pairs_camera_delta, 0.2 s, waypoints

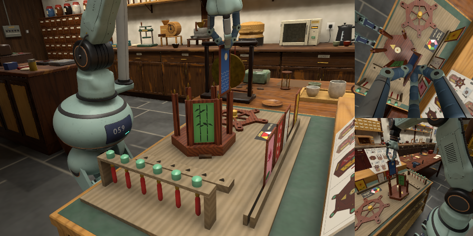R 140 -211 716, 17 80 57, 85 18 -50, 1, tips 0 -11 146, 5 4 145, -6 4 145. Base. Camera 1212, -6 -93 -36

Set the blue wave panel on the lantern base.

position x=+0 y=+6 z=+2 grip=-1 thumb thumb_x=+0 thumb_y=+11 thumb_z=-6 index index_x=-11 index_y=-8 index_z=-8 middle middle_x=+11 middle_y=-7 middle_z=-7
